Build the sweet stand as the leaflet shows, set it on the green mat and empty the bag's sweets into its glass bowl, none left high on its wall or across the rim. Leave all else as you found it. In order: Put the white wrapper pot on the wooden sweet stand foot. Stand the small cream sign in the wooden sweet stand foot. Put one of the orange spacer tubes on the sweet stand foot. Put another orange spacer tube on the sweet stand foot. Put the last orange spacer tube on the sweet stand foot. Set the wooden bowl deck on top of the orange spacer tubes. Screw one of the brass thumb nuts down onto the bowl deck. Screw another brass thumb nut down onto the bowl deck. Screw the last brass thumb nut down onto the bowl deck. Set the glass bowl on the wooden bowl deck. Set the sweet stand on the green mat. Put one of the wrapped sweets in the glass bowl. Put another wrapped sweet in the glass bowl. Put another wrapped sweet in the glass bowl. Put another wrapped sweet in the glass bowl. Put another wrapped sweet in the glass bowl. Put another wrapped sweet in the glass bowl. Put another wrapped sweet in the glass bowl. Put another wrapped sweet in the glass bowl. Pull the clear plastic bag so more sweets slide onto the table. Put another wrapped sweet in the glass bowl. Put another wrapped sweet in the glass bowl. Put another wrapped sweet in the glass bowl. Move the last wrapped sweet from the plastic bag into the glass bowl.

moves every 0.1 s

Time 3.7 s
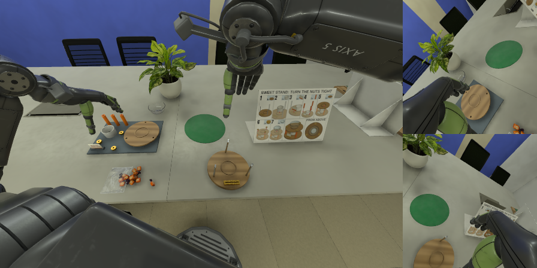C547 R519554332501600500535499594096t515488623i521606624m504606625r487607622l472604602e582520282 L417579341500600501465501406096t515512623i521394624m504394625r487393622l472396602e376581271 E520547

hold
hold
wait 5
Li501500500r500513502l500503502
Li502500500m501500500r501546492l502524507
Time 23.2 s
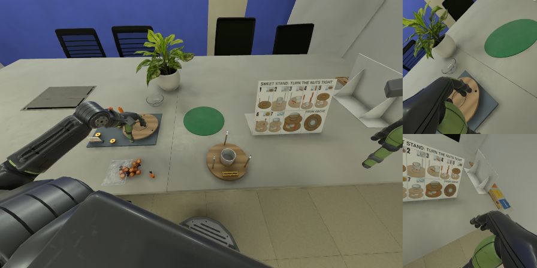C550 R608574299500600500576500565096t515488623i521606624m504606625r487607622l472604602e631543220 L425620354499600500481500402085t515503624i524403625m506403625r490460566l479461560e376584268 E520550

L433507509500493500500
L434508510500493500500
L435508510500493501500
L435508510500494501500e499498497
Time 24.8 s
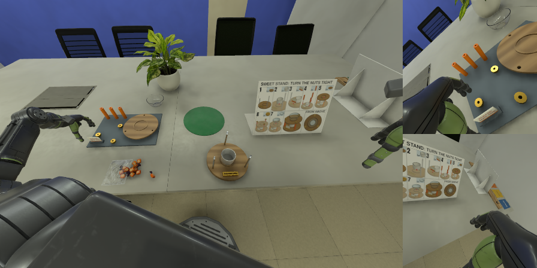C550 R608574299500600500576500565096t515488623i521606624m504606625r487607622l472604602e631543220 L351633366500600500503500400084t515503624i524404625m506404625r490460566l479461560e377585271 E520550

L502503500t500488500i500512500m500512500
L502505500t500489500i500511500m500512500
L503507500500501500500t500489500i500511500m500512500
L503508501t500489500i500512500m500512500e500500501
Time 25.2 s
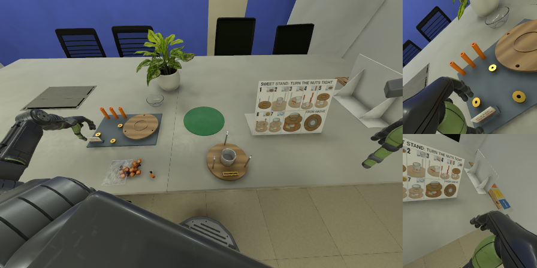C550 R608574299500600500576500565096t515488623i521606624m504606625r487607622l472604602e631543220 L352636366500600500502500400055t515489625i524419626m506419625r490460566l479461560e378585271 E520550

L502508500t500490500i500512500m500512500
L501508499t500491500i500512500m500511500
L502508500t500491500i500506500m500505500
L502508500t500501500i500501500m500501500
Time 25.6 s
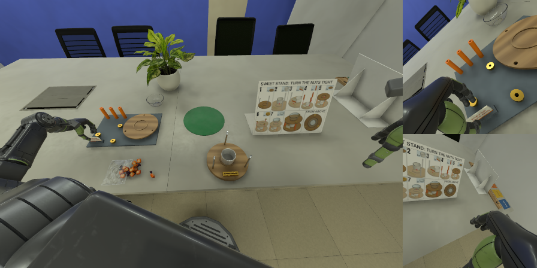C550 R608574299500600500576500565096t515488623i521606624m504606625r487607622l472604602e631543220 L353640367500600500502500400031t515477625i524431626m506431625r490460566l479461560e378586272 E520550

L501506500t500495499i500504499m500504499r500500499l500500499
L501506499t500499500i500502500m500501500r499500500l500499500
L501505499t501491499i500505499m500504499r500500499l500500499
L501505499t500499500i500499500m500500501r500500501l500500501
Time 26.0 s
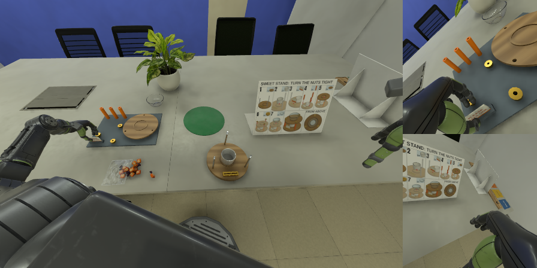C550 R608574299500600500576500565096t515488623i521606624m504606625r487607622l472604602e631543220 L353643367500600500502500400027t515475624i524434625m506433625r490460566l479461559e379587272 E520550

L501503499t500496499i500502499m500502499r500499500l500501500
L501502500t499501500i500498500m500499500r500500501l500500501
hold
hold
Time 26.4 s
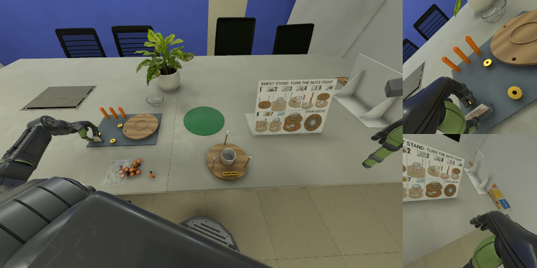C550 R608574299500600500576500565096t515488623i521606624m504606625r487607622l472604602e631543220 L353644367500600500502500400025t515473624i524433625m506433625r490460566l479461560e379588273 E520550

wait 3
L502498498
hold
L501498499
hold
hold
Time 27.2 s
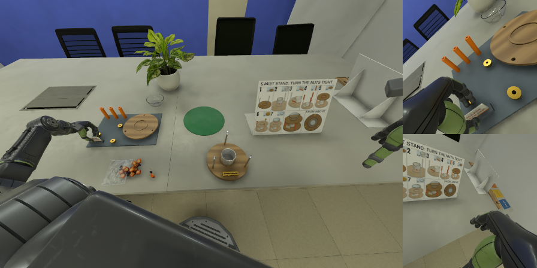C550 R608574299500600500576500565096t515488623i521606624m504606625r487607622l472604602e631543220 L353644366500600500502500400026t515474624i524433625m506433625r490460567l479461560e379588272 E520550

L501498500500501500500
Le504506501
L501499499e510517502
Le513522504
